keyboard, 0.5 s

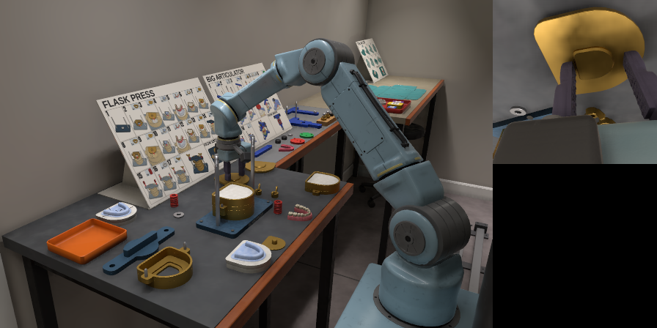R -48 461 1125, 1 100 -1, 70 0 71, 45. Camera 483, 0 35 94, 100 0 0

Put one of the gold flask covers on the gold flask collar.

> w1 x19
